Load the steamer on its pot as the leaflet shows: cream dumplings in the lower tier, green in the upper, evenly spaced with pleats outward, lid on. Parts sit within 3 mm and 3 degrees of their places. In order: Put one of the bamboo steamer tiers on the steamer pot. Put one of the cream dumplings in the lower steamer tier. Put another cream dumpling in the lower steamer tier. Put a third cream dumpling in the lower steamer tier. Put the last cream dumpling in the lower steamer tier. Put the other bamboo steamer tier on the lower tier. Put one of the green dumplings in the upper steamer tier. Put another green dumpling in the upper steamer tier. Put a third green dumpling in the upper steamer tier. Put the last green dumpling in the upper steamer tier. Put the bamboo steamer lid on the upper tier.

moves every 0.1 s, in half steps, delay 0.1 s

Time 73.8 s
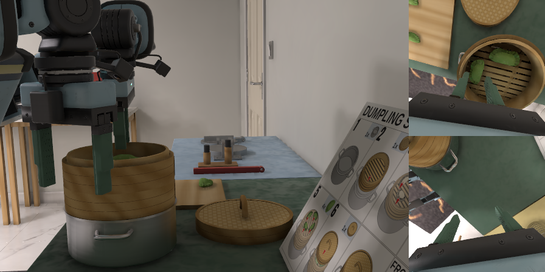C509 R457541382500600500589500455081e397492335 L459539463500599512505512401036e454486533

L504470566497468500500e482480566
L506490580499466498500
L504506584499464498500
L504518581497464497500
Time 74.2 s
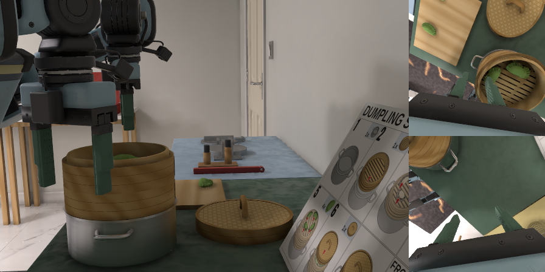C509 R457541383500600500589500455081e397492335 L459534476499599510526510404039e450483546

L506528580499464498500
L505534579497466500504
L504538574497466497500
L504540574499464498505e466524569
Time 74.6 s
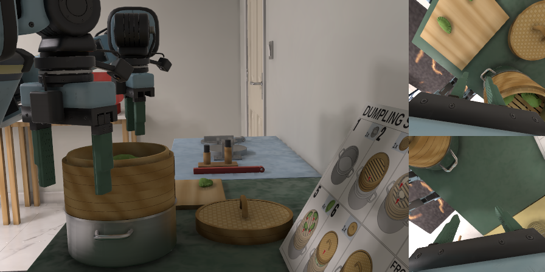C509 R457541383500600500589500455081e397492335 L460540496498600507554507416043e445488565

L504542572499464498500e463526566
L504546572499466498500e461530563
L504548572499466498500
L504548569497464497503
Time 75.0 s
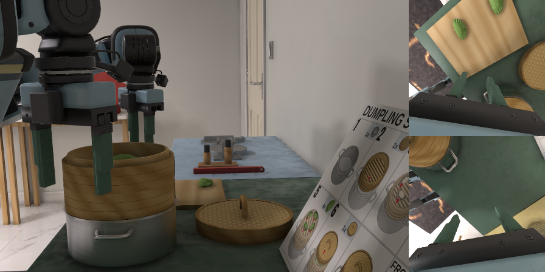C509 R457541383500600500589500455081e397492335 L461550512498600505574505433044e437494580

L503548567497464497500
L506550567497466497500
L506550567499466498500
L503548567499466498500
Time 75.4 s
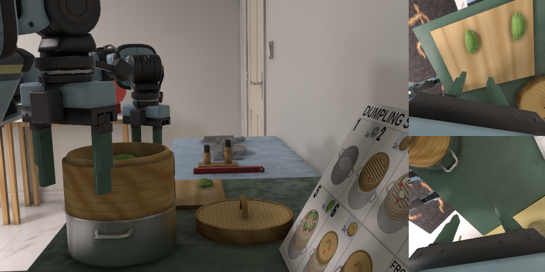C509 R457541383500600500589500455081e397492335 L462561527499600502590502456047e427502592

L504544562497468497500
L504540556499472498503
L504534546499476498500
L503526536499482498500
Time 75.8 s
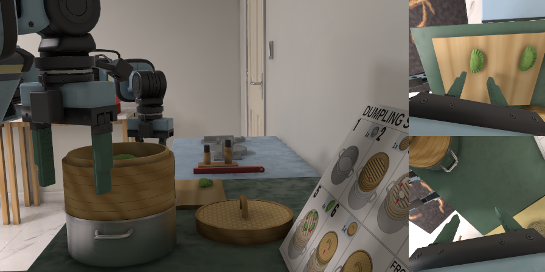C509 R457541383500600500589500455081e397492335 L463571540499600501598501478050e416509599

L500516523499488498500
L500508513500492500500
L501504504
L501502502
